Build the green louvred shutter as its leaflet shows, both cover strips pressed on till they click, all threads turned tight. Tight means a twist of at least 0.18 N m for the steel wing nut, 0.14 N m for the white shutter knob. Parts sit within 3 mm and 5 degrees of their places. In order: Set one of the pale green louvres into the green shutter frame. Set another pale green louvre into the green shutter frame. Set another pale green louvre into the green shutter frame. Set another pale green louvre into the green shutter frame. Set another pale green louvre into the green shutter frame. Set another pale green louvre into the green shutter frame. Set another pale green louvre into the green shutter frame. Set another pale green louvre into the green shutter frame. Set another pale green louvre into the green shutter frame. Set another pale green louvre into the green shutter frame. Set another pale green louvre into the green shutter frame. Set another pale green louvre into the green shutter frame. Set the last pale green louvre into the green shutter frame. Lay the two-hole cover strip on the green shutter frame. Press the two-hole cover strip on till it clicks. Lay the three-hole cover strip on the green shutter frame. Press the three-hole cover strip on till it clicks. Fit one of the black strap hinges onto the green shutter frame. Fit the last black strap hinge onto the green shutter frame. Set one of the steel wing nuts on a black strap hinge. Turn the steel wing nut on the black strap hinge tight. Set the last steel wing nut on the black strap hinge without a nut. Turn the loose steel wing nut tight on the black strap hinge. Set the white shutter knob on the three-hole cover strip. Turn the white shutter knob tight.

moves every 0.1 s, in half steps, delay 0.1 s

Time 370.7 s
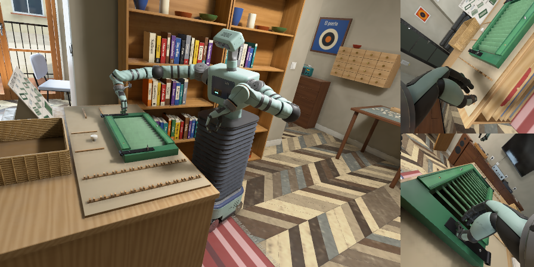C524 R402623595499600500546500411022t513522605i520556605m505557605e434577668 L533597496500600500593500536012t512473604i520449605m506448605e620573522

R489494517500548500500
R487498517500550500500
R489500514498544499500
R491502511498534499500
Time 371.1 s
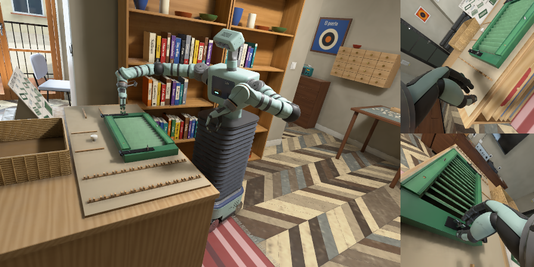C524 R401621599499600500511500401022t513522605i520556605m505557605e434573681 L533597496500600500593500537012t512473604i520449605m506448605e620573522

R493502507498522499500
hold
R493504500501502498500
hold
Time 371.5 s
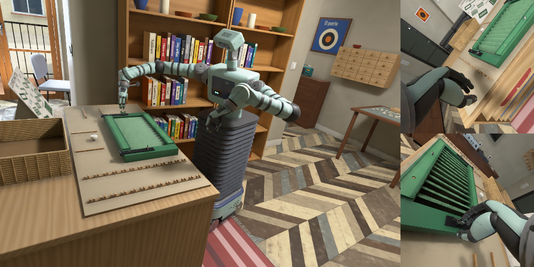C524 R400621600500600500501500400022t513522605i520556605m505557605e434572683 L533597496500600500593500537012t512473604i520449605m506448605e620573522

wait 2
Ri500501500
Rt513506499i500509501m501504501
Rt534520493i502529498m501517504
Rt542536480i502549488m500543500
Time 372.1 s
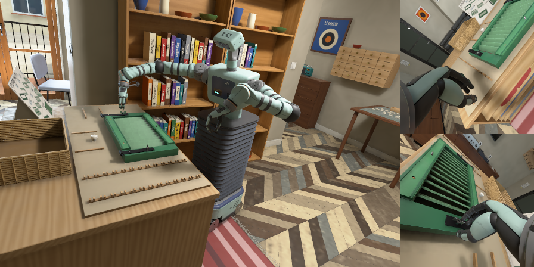C524 R400621600500600500501500400023t520525605i520562606m505559606e434572683 L533597496500600500593500537012t512473604i520449605m506448605e620573522

Rt529547467i501548480m498562482
Rt505547463i500535478m498551477
Rt491533473
Rt492515487i500505495m499506496
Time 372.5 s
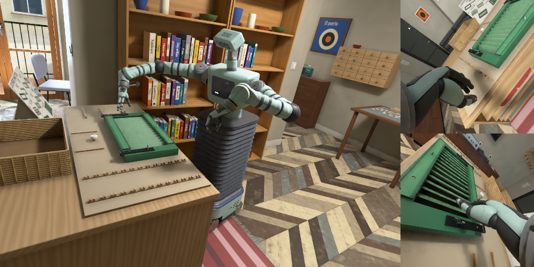C524 R400621600500600500501500400030t557576569i522616586m504623592e434572683 L533597496500600500593500537012t512473604i520449605m506448605e620573522

Rt494504498i500496504m500491507
Rt496495508i502491508m500455519
Rt490488514i502481514m500419498
Rt483483514i502479514m501423462
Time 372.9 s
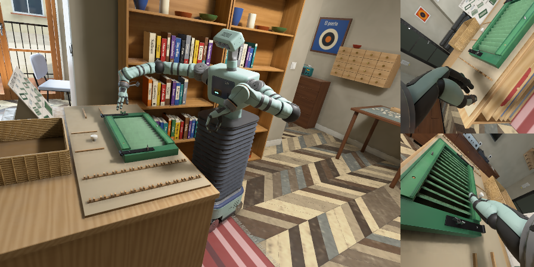C524 R400621600500600500501500400009t548583567i523612589m504597605e434572683 L533597496500600500593500537012t512473604i520449605m506448605e620573522

Rt483486509m502454451
Rt488492503i500492504
Rt494497500i500496502
Rt498497502m500500494
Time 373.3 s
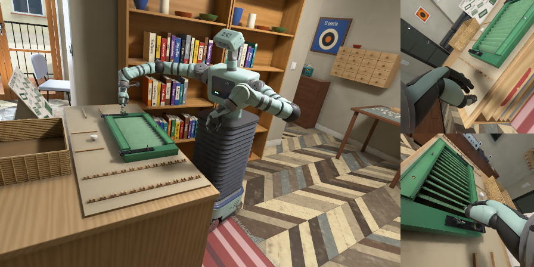C524 R400621600500600500501500400000t529568579i524594601m505533559e434572683 L533597496500600500593500537012t512473604i520449605m506448605e620573522

R494506501t499498501m500501496
R487516513
R481526526
R484532521
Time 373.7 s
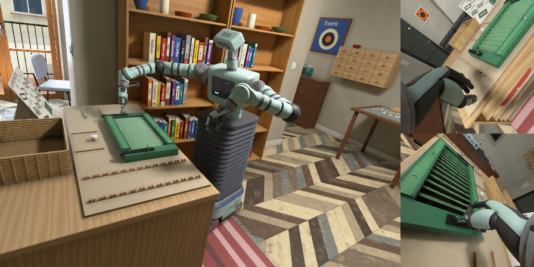C524 R399623602500600500501500400000t527566579i524592602m505534554e435573685 L533597496500600500593500537012t512473604i520449605m506448605e620573522

R491534506
R496524500
hold
hold
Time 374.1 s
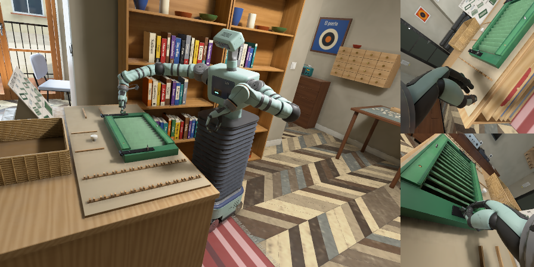C524 R398628604500600500501500400000t527566579i524592602m505534554e435575685 L533597496500600500593500537012t512473604i520449605m506448605e620573522

hold
R481504507
R471504512e500484504
R475504520
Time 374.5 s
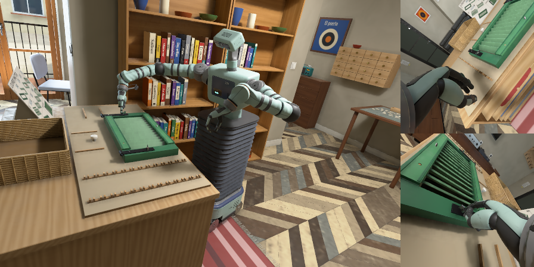C524 R396628605500600500501500400000t527566579i525593602m505534554e435575684 L533597496500600500593500537012t512473604i520449605m506448605e620573522

R485504528i499500500
R498506529i498498501
R512506526i499497501
R523506517i500495501
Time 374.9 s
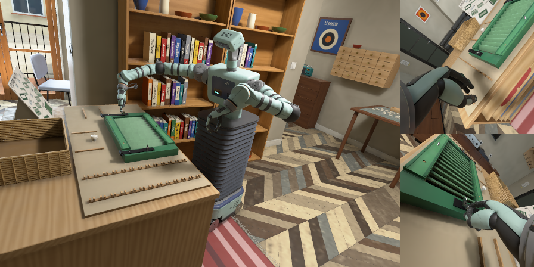C524 R396628611499600500501500400000t527566579i523596601m505534554e435573690 L533597496500600500593500537012t512473604i520449605m506448605e620573522

R528504504
R525504490i501496501
R519504477
R506504468i503500500
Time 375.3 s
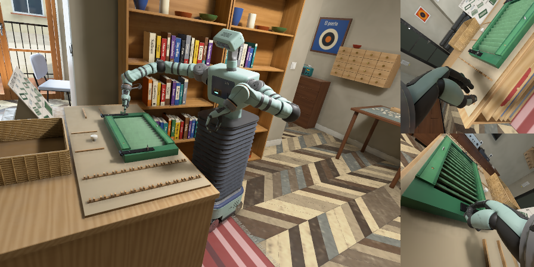C524 R402628609499600500500500400000t527566579i522589603m505534554e436572692 L533597496500600500593500537012t512473604i520449605m506448605e620573522

R493506467i503502500
R481506471
R469504478i501505499
R462504492
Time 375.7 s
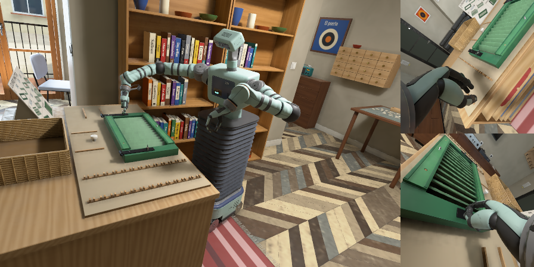C524 R400628604500600500501500400000t527566579i526588603m505534554e435574685 L533597496500600500593500537012t512473604i520449605m506448605e620573522

R461504506
R468504520i499503499
R479504529i498502499
R491504532
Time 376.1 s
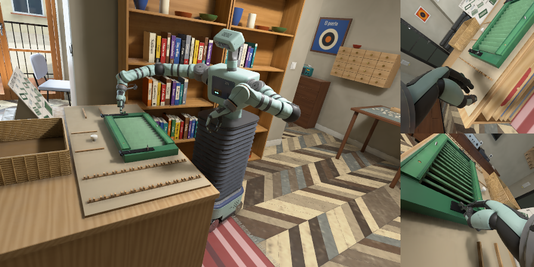C524 R395628607500600500501500400000t527566579i527596601m505534554e435575685 L533597496500600500593500537012t512473604i520449605m506448605e620573522

R504506531i497499501
R519506522i497497501
R527506510e506468535
R528506497i500495502
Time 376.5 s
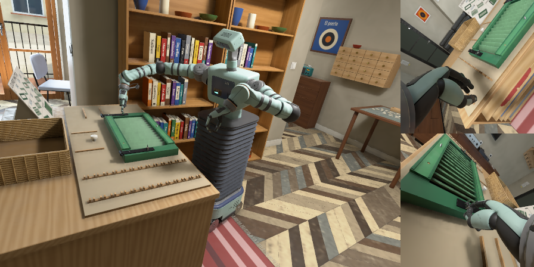C524 R399628611499600500500500400000t527566579i521597600m505534554e436572692 L533597496500600500593500537012t512473604i520449605m506448605e620573522

R524506485i501495502
R516506475
R507508467i505496502
R494512465i507498501
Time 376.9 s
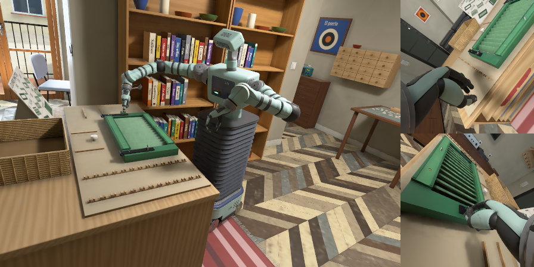C524 R402627607499600499499499400000t527566579i517587603m505534554e435572690 L533597496500600499593500536012t512473604i520449605m506448605e620573522

R482514469i508502500
R472516480i507505499
R467518493i506509498
R467518507i504511497
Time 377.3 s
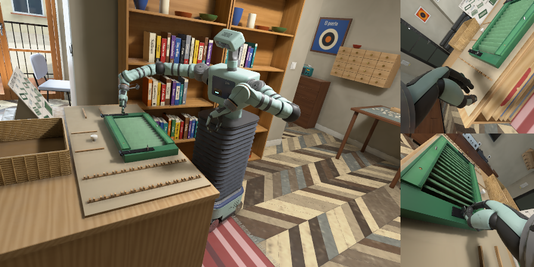C524 R397628604500600499501499400000t527566579i525587604m505534554e435575684 L533597496500600500593500537012t512473604i520449605m506448605e619574521

R472508522i503507497
R488502533i499503499
R502502534i497501500
R514504526
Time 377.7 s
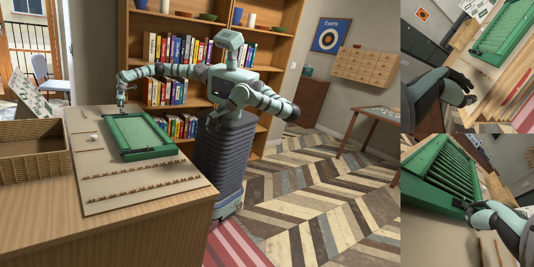C524 R395628610500600500501500400000t527566579i525595601m505534554e435575688 L533597496500600499593500537012t512473604i520449605m506448605e620573522

R522504514
R525506502
R526506488
R519504477i502498500
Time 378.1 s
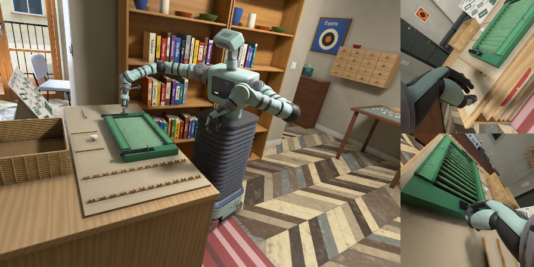C524 R401629611499600500500500400000t527566579i522592603m505534554e436573693 L533597496500600500593500536012t512473604i520449605m506448605e620573522

R508504469i503500500
R493504467i503501499
R482506469
R469504478
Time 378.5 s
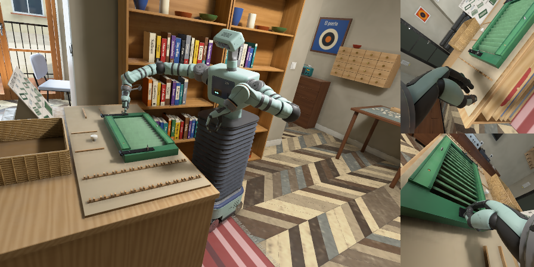C524 R401629605500600500501500400000t527566579i526588603m505534554e435574687 L533597496500600500593500537012t512473604i520449605m506448605e620573522

R462504492i500505498
R462504507e497486493
R467504519i499503499
R480506528i498501500
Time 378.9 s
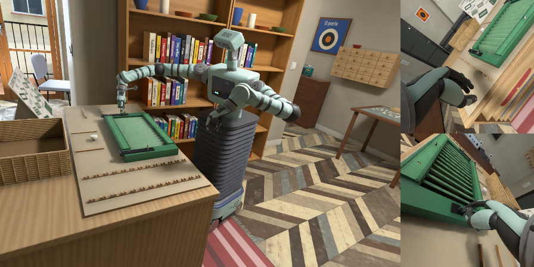C524 R395628605500600500501500400000t527566579i528594601m505534554e435575684 L533597496500600500593500537012t512473604i520449605m506448605e620573522

R491506532i498501500
R505504529i497500500
R518506523i497498501
R526506512
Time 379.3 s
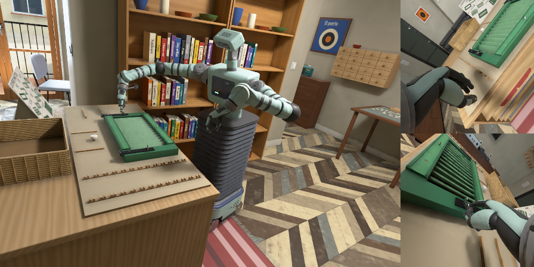C524 R397629611499600500501500400000t527566579i523598599m505534554e436573690 L533597496500600500593500537012t512473604i520449605m506448605e620573522

R528506497i500496502
R525506483i501495502
R517506473i504495502
R505508465i507495502
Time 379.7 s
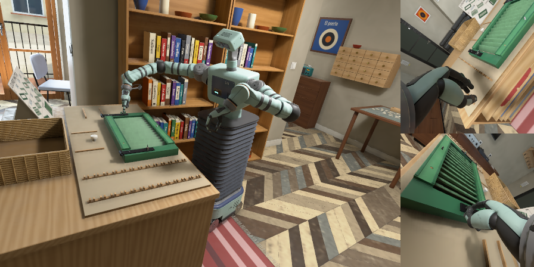C524 R402628609499600499499499400000t527566579i516592601m505534554e436572692 L533597496500600499593500536012t512473604i520449605m506448605e620573522

R494510465i508496502
R482514472i509500501
R472518480
R468518494i506506499
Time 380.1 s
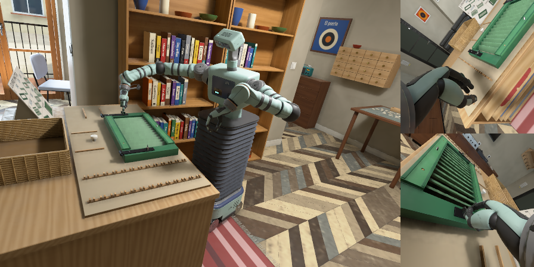C524 R399627604500600498500498400000t527566579i525581605m505534554e435575686 L533597496500600499593501536012t512473604i520449605m506448605e619573522

R470518507i503508498
R477516507i501508498
Ri500506498
Ri498505498
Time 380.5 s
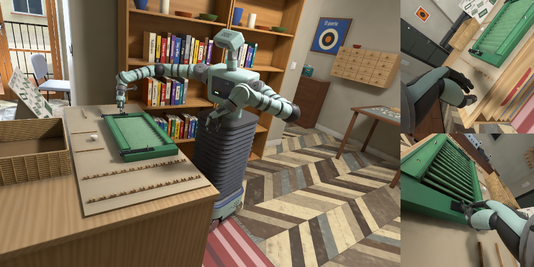C524 R395629605500600500501500400000t527566579i528591603m505534554e435576684 L532597496500600500593500537012t512473604i520449605m506448605e620573521

Ri497502499
Ri497500500
Ri498499500
R492508497
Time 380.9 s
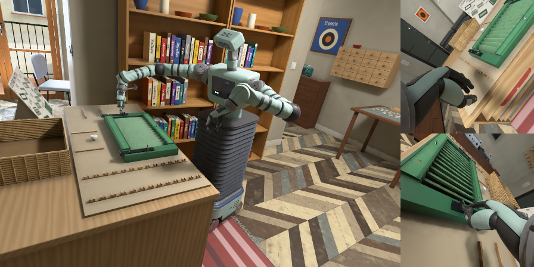C524 R395629605500600500501500400000t527566579i525593602m505534554e435576684 L533597496500600500593500537012t512473604i520449605m506448605e620573522

hold
R494504498
hold
hold
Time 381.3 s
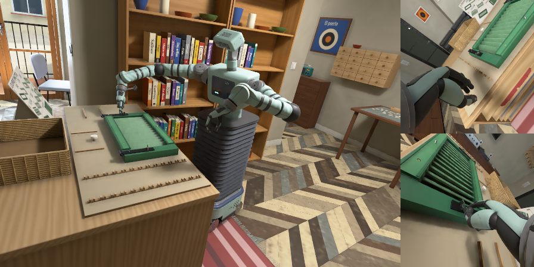C524 R395629605500600500501500400000t527566579i524592602m505534554e435576684 L533597496500600500593500537012t512473604i520449605m506448605e620573522

hold
R496492495
R499478487
R498476470
R497482456
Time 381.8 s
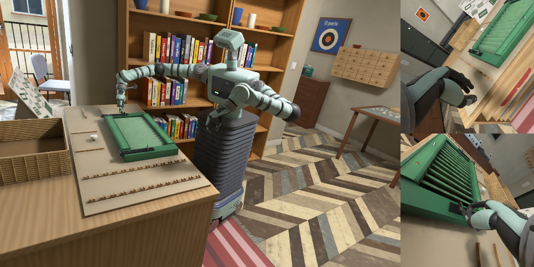C524 R396625603500600500501500400000t527566579i524592602m505534554e434574682 L533597496500600500593500537012t512473604i520449605m506448605e620573522

R495490459
R496496469
R495500482
hold
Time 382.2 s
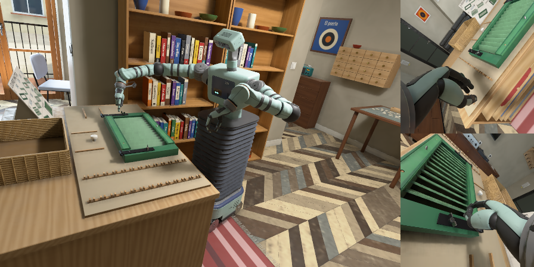C524 R396622595500600500501500400000t527566579i524592602m505534554e434574676 L533597496500600500593500537012t512473604i520449605m506448605e620573522

hold
hold
R494508517
R495514535e500480540
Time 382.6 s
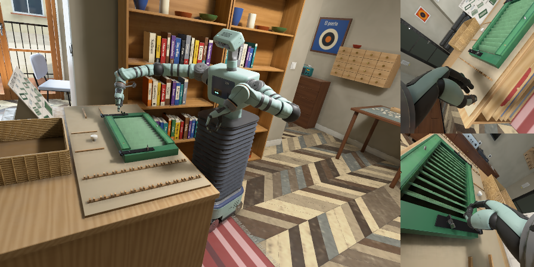C524 R396623597500600500501500400000t527566579i524592602m505534554e434574678 L533597496500600500593500537012t512473604i520449605m506448605e620573522

R494520543
R494524543
R496528526
R496530507
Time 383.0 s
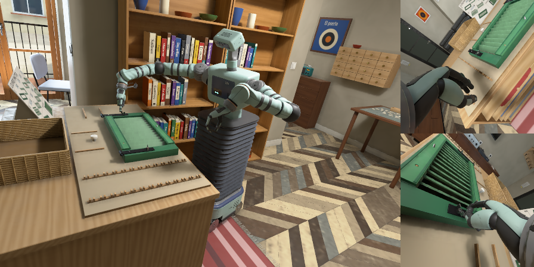C524 R396627605499600500501500400000t527566579i524592602m505534554e435574684 L533597496500600500593500537012t512473604i520449605m506448605e620573522

hold
R494508498
hold
hold
hold
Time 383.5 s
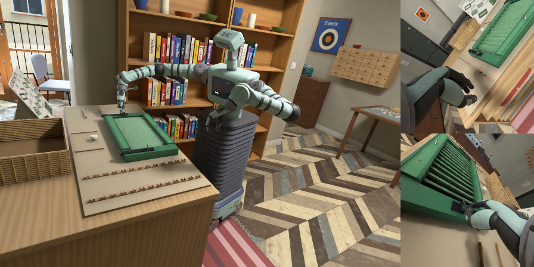C524 R396629605500600500501500400000t527566579i524592602m505534554e435575684 L533597496500600500593500537012t512473604i520449605m506448605e620573522

hold
R492506509
R487504520
R493504526
R503506525
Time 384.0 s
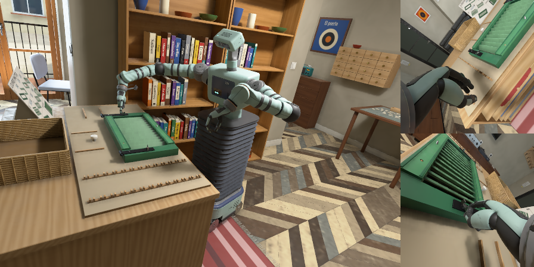C524 R395629608500600500501500400000t527566579i524594601m505534554e435575687 L533597496500600500593500537012t512473604i520449605m506448605e620573522

R513504520
R520504513
R523504501i501497502
R522504488i502497502
